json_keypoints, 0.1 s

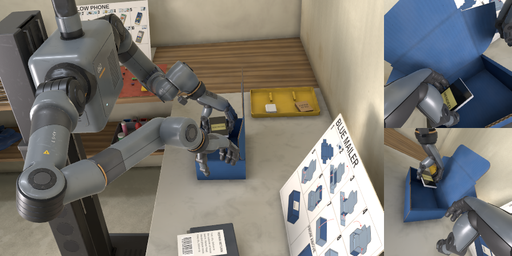R 436 -158 918, 6 7 -100, 68 73 9, 55, tips 16 11 123, 27 82 125, 6 82 124, -16 83 121. L 435 61 894, 0 -2 -100, -100 -7 0, 53, tips 16 -11 123, 27 -81 125, 6 -81 124, -16 -80 121. Base. Camera 526 -1117 1686, -13 82 -55, 99 9 -10
{"right": {"points": [429.0, -166.3, 1037.5, 411.0, -185.8, 914.6, 461.7, -130.9, 921.4], "thumb": [16.4, 10.9, 123.1], "index": [26.8, 82.5, 124.7], "middle": [5.6, 82.5, 124.2], "ring": [-15.8, 82.6, 120.8]}, "left": {"points": [434.3, 63.1, 1013.8, 398.4, 58.4, 893.7, 471.4, 63.7, 893.9], "thumb": [16.4, -11.3, 123.5], "index": [26.7, -81.0, 124.7], "middle": [5.6, -80.9, 124.4], "ring": [-15.6, -80.3, 121.1]}, "base": [0.0, 0.0, 0.000]}

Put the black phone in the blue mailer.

{"right": {"points": [428.7, -165.4, 1037.8, 410.5, -185.1, 914.9, 461.5, -129.9, 921.7], "thumb": [16.5, 10.7, 123.0], "index": [27.0, 82.9, 124.6], "middle": [5.6, 82.6, 124.1], "ring": [-16.0, 82.8, 120.8]}, "left": {"points": [433.3, 57.9, 980.7, 404.8, 52.7, 860.6, 463.1, 57.0, 860.8], "thumb": [17.1, -25.5, 121.8], "index": [26.6, -73.7, 124.6], "middle": [5.6, -77.3, 124.2], "ring": [-15.5, -78.8, 120.9]}}
